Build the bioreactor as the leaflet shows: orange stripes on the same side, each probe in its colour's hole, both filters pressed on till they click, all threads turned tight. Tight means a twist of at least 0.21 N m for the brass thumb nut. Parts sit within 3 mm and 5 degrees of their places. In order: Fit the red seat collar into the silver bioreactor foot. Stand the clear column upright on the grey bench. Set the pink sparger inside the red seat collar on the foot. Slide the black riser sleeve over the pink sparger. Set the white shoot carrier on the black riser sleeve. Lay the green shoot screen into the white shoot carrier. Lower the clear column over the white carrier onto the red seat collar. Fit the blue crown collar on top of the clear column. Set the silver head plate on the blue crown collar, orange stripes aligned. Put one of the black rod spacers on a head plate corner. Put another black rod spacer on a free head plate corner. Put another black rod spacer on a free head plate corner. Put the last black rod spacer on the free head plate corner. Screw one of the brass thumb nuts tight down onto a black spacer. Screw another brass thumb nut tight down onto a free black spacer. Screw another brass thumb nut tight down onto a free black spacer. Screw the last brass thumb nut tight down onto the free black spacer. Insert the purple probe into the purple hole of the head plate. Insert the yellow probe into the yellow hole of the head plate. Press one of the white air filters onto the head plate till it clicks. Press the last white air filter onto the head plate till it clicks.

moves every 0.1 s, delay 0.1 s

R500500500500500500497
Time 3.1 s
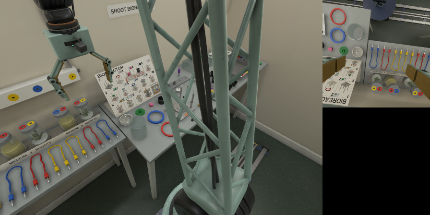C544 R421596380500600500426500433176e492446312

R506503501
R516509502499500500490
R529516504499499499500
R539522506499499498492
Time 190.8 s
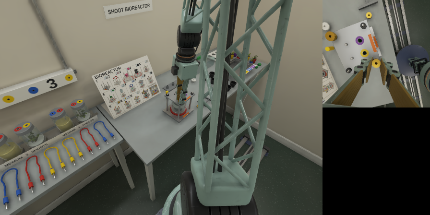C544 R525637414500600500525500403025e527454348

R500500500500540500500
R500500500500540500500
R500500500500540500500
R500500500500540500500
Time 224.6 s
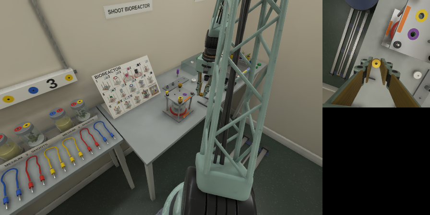C544 R564647444500600501414500551025e549471373

R494476497499469500500
R493483496499466500500
R493487496499465500500
R493489495499465500500
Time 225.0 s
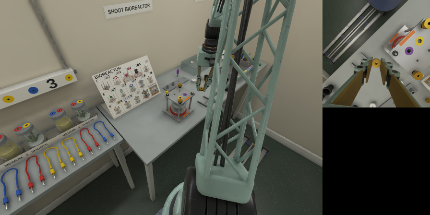C544 R561637442501600501400501508025e546465365

R493492496500464501500
R493492496500464501500
R493492496500465500500
R493493496499465500500
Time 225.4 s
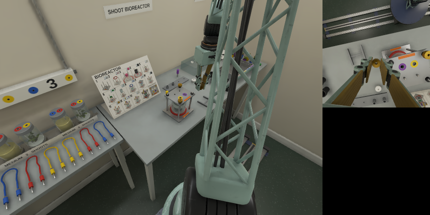C544 R558633440500600501410500455025e544463361

R493495496499465500500
R493495496499465500500
R493495496500465500500
R493495496500465501500
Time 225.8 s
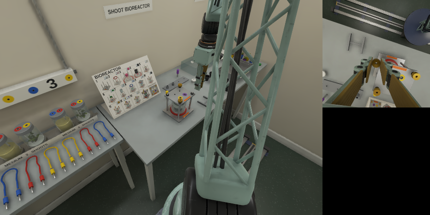C544 R555631439500600500445500416025e542461359

R493496496500465501500
R493497496500464500500
R493497496500464500500
R493497496499465500500
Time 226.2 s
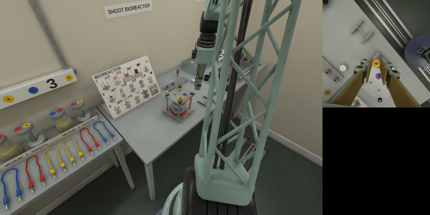C544 R552629437500600500496500400025e541459356

R493498496499465500500
R493499497500465501500
R493498496500465501500
R493498496500464501500
